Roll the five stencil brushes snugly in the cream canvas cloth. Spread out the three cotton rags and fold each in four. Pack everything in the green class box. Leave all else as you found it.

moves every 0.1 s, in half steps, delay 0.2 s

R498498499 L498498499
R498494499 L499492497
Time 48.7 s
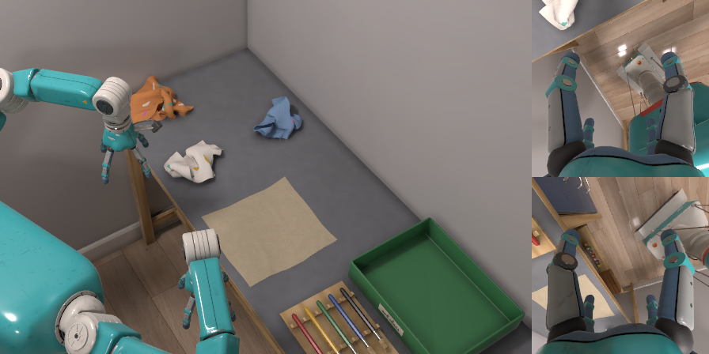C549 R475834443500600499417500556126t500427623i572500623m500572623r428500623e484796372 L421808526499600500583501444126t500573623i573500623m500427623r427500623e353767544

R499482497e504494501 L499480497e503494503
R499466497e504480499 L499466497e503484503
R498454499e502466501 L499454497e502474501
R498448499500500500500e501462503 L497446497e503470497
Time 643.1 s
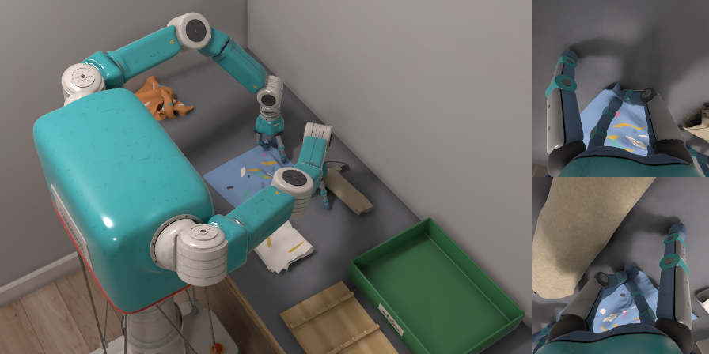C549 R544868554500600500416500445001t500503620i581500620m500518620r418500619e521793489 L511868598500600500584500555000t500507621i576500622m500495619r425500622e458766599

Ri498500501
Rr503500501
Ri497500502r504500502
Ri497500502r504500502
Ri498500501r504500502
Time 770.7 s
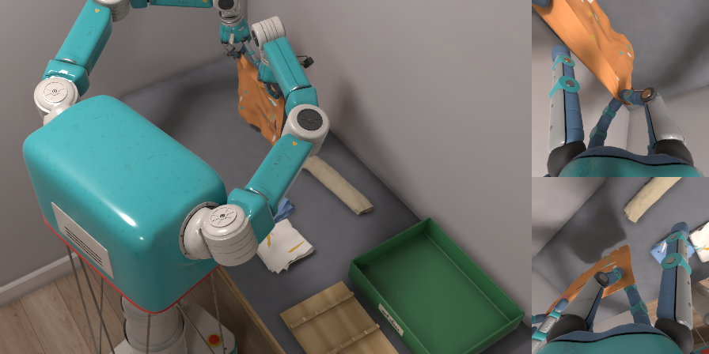C549 R520805583517598511426520435000t500497624i583500619m500509627r424500622e529765509 L490805624517598511426519435000t500507621i583500619m500495619r425500622e410746606

R489554490504500495500 L488554492504500495500
R482550485504500495500 L481550487
R474548483503500497500 L474548483503500497500e478508507
R470546481503500497500 L471544479504500495500
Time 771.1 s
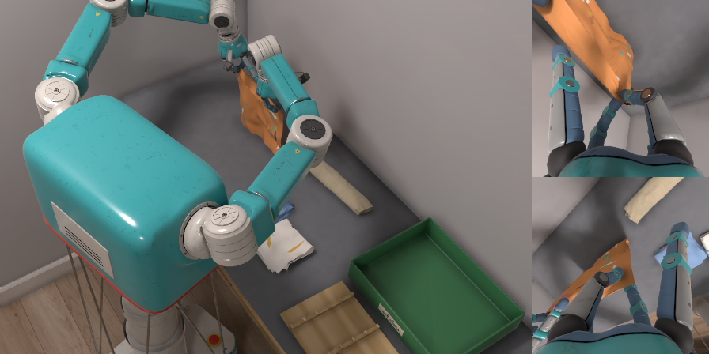C549 R519816582520597513427523436000t500497624i583500619m500509627r424500622e531770507 L488816623520597513427523436000t500507621i583500619m500495619r425500622e408749607

R467544478 L467542478502500494500
R468540476501500496500 L465542477502500494500
R466540476 L465542477
R465540477501500498500 L465540477503500497500
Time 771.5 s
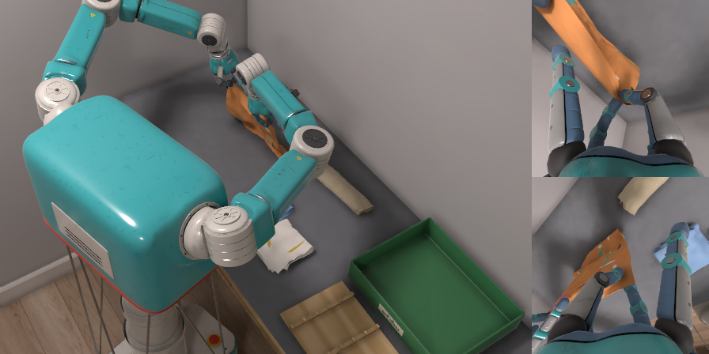C549 R513826578522596514428526436000t500497624i583500619m500509627r424500622e532777506 L482827619523596514428527436000t500507621i583500619m500495619r425500622e402751609

R465542477503500499500 L465542477504500495500
R466542476503500497500 L465542477504500495500
R466540476 L466540476501500496500
R464538475501500496500 L464540475501500496500
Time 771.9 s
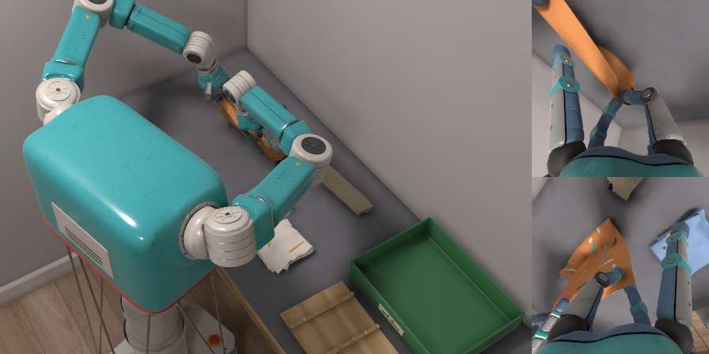C549 R506836573524596516428528436000t500497624i583500619m500509627r424500622e532783505 L475836615526595517429531437000t500507621i583500619m500495619r425500622e396754611

R462538474 L462540476504500495500
R462538474503500497500 L462538476504500495500
R464536475503500497500 L462536474504500495500
R462536474 L462536474504500495500
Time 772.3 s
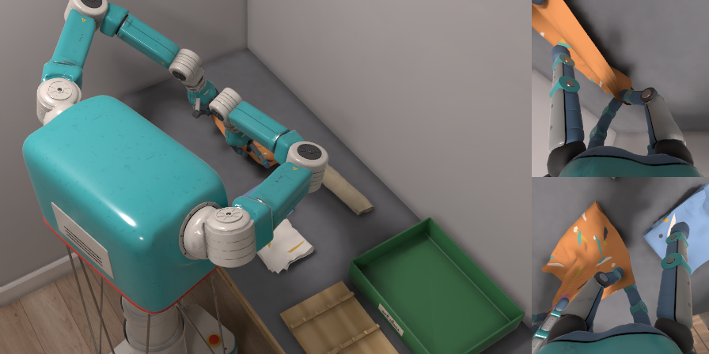C549 R498845568526595517429531437000t500497624i583500619m500509627r424500622e530788505 L467846610529594519430534438000t500507621i583500619m500495619r425500622e391758612

R462538474501500496500 L462538476504500495500
R462536474e480534497 L460538476502500494500
R460534474503502497500 L460536474502500494500
R459532473503502497500 L459534471504500495500
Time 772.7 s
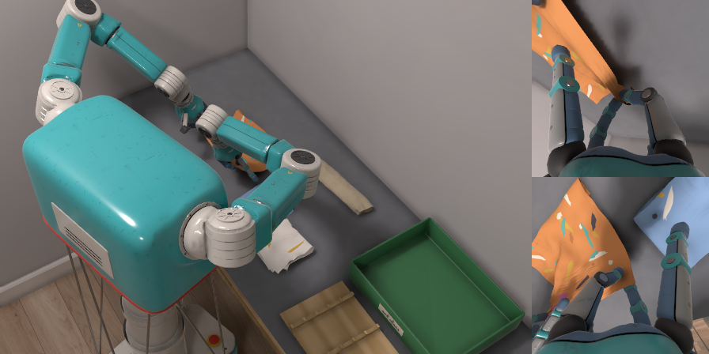C549 R490854563529594519430534437000t500497624i583500619m500509627r424500622e527794505 L459854604533592521431538438000t500507621i583500619m500495619r425500622e385764612

R457532470501500496500 L457532472504500495500
R455526470 L455526472504500495500
R455518470503500499500 L454518469504500495500e468524493
R456514468503500497500 L454514469504500495500e467520493
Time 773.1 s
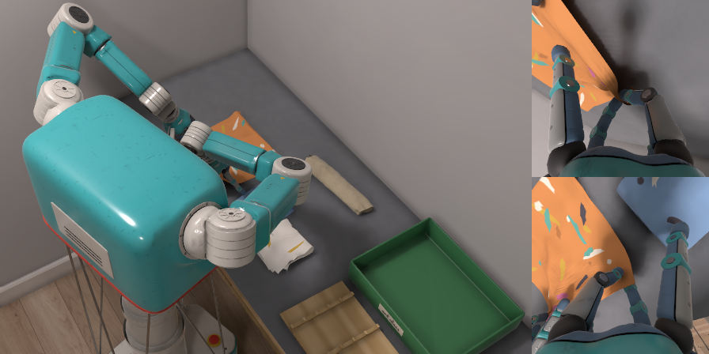C549 R481861557531593520431536438000t500497624i583500619m500509627r424500622e522800504 L451862599536590523433542439000t500507621i583500619m500495619r425500622e379771612

R459510471 L457510470504500495500e467518493
R465506477 L465506477e472512495
R476502483 L475504485501500498500e480508495
R489500490 L488500492
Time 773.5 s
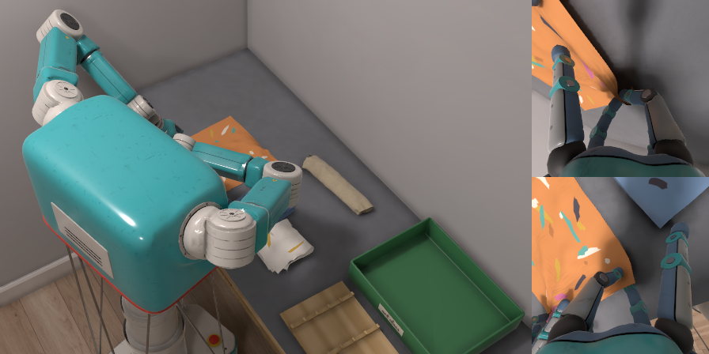C549 R472865552532592521431538438000t500497624i583500619m500509627r424500622e517804505 L441865592539588526434547441000t500507621i583500619m500495619r425500622e371776611

R495498496501500498500 L495498496
hold
R500498500
hold
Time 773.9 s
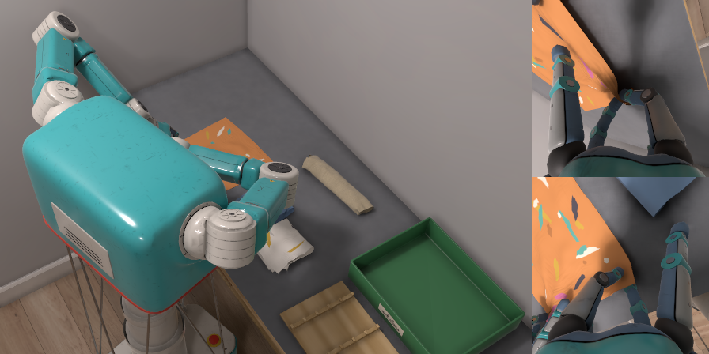C549 R470865550533592521432539438000t500497624i583500619m500509627r424500622e515805505 L439865591540588526435547440000t500507621i583500619m500495619r425500622e368777610

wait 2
Rt500516489i504500497m500472481r498500499 Lt500491494i504500497m500512492r497500499
R499496497499500502500t500501495i507500495m500489490r490500495 Lt500501499i507500495m500500499r489500495
Rt500488498i511500492m500509496r483500490 L498496499t500512502i511500491m500487503r484500491
R499496497499500502500t500483500m500514497 L498496499499500502500t500515502i510500493m500483504r486500491
R499496496497500501500t500479501m500517499r489500492 L496496499m500483504r491500493
Rt500489500m500511500r493500494 L496496499499500502500t500506501m500491502r493500494
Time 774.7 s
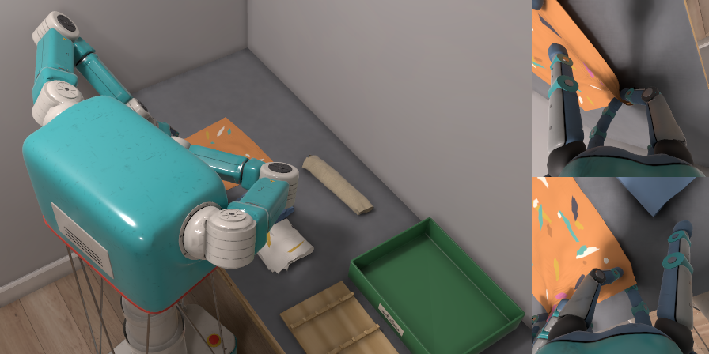C549 R470865550532592521431538438001t500494622i587500616m500508624r416500617e515805505 L439865591540588526435547441004t500511621i586500617m500493619r415500617e368777610

R499498497499500502500t500496500i503500497m500504500 L497496501499500502500i505500496
R499496497i503500497r498500498 L497496501499500502500
R499496497499500502500 L498496499499500502500
L498496499497500501500
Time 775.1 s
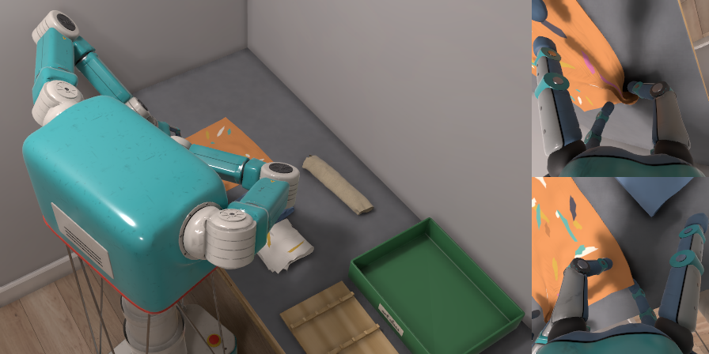C549 R470865549531593520431537438033t500477623i594500611m500523623r405500609e515805505 L438865591539589525434545440032t500523623i594500611m500478623r405500610e368776610

R499498497499500502500
hold
hold
hold
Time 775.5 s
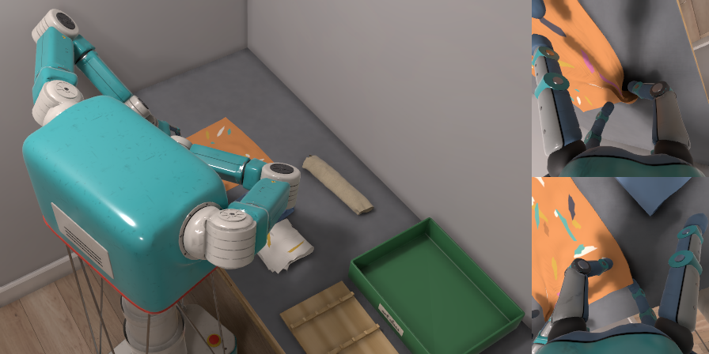C549 R470865549530593520430536438032t500477623i593500611m500523623r404500608e516805505 L438865591538589524434544440032t500523623i595500609m500477623r404500609e368775610

R492492493497498501500t500503499m500497499 L491492495499498504500t500498499m500503499
R484486486497496503500t500506498i501500499m500492497r503500503 L482486492496496505500t500494498i499500501m500508497r503500503
R481474483497496503500t500502500i503500497m500498500r500500501 L480474491494496506500t500498499i501500499m500502499r500500501
R484462484494496504500t500504499i502500499m500495499r502500502e502474511 L483460494493498508500t500496499i499500500m500505498r502500502
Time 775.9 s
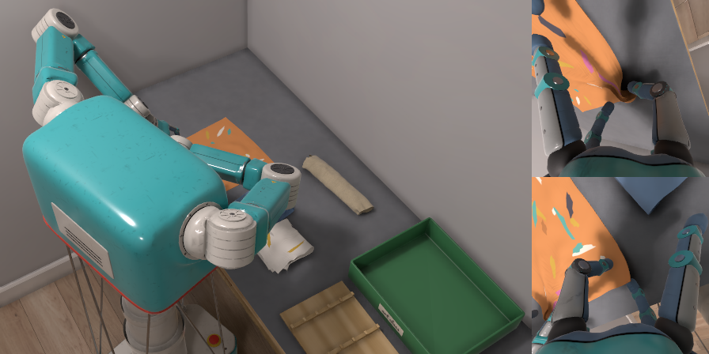C549 R469864548529594519430534437029t500478623i593500611m500521622r404500609e516806505 L437864591536590523433542439030t500522623i595500609m500479622r404500609e368775610

R496450492494498506500t500497501i503500497m500504502r499500499e514454515 L497448503492498510500t500502501i501500499m500496502r499500499
R513442506495500507500i503500497 L509444511492500512500i502500498
R529448521495500507500t500497501 L524452521492500512500i502500498
R540458531495500507500 L536460530492500512500i503500497r498500498
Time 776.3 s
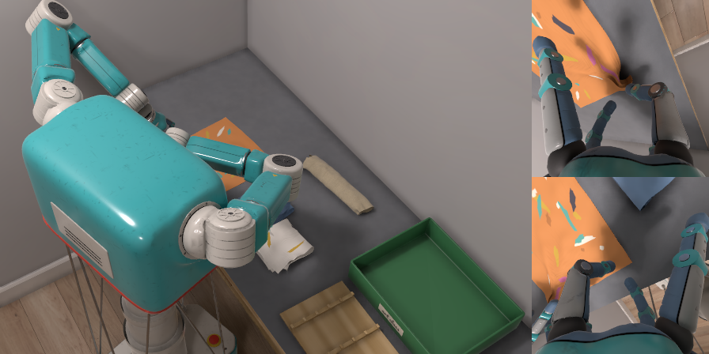C549 R467854546524596516430528434027t500479623i595500610m500520623r406500610e518798507 L435854591529594518432533435027t500520622i594500611m500480622r405500610e367764610

R546470537495500507500 L546468533494500511500
R550478540493500508500 L549476536494500511500i502500498
R550488540495500509500 L549486536492500510500
R551496541495500507500 L549494536492500510500
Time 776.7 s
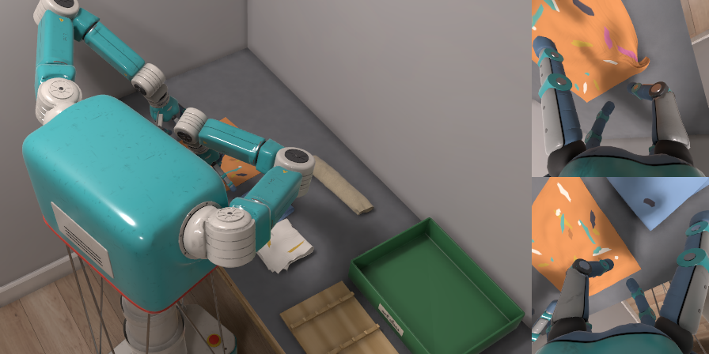C549 R477847554518598511429521433030t500478623i596500608m500522623r406500610e525794506 L444848598520597513429524434029t500521623i593500611m500478623r405500610e375758611

R551504543495500507500r498500498 L549500536494500511500i502500498e560498504
R551506543495500507500 L551504537495500509500
R550508540495500507500 L551508537495500509500i502500498
R549508542495500507500 L548508538495500509500i502500498
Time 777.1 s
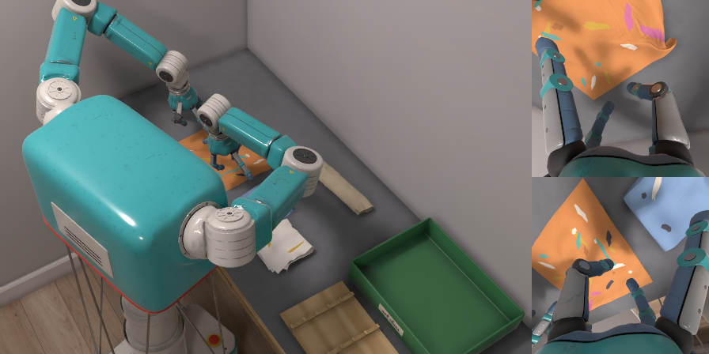C549 R486848562513599508428515433030t500478623i596500608m500522623r405500610e528792505 L454848605514599509428516433029t500521623i592500612m500478623r405500610e384757612

R550512540495500507500r497500497 L547512535495500509500i502500498
R550516540495498507500 L548516533495500509500
R548522538495498507500 L546522531495500509500
R547526535495500507500 L543526530495500507500i504500497
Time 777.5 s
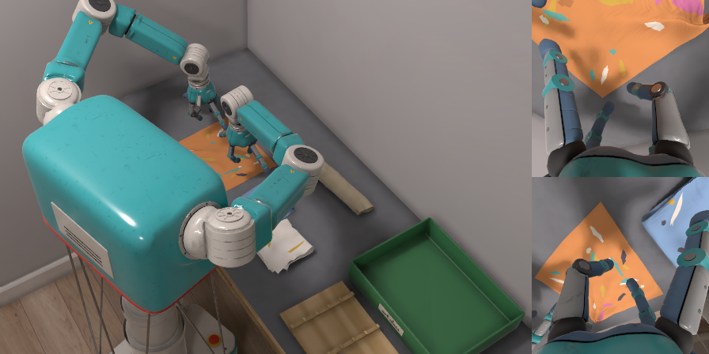C549 R498850571508600504427509432030t500478623i596500608m500522623r406500610e528792505 L464851613507600504427508432029t500521623i590500614m500478623r405500610e396761612

R541526529497500508500r498500498 L538524526496500505500
R534522524498500506500 L533520522497500503500
R528518518497500503500r497500497 L526514515499500504500i503500497
R519512513r497500497 L518510510i503500497
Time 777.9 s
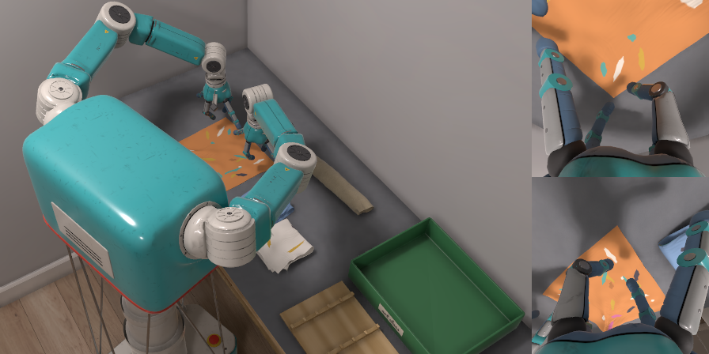C549 R508856577502600501427502432030t500478623i596500608m500522623r406500610e523792507 L473856619502600500426501432029t500521623i592500612m500478623r405500610e408768610

R509504505499500502500r498500498 L507504505i503500497
L502498501500498500500
L500496500
R498498499 L498496499500500500500
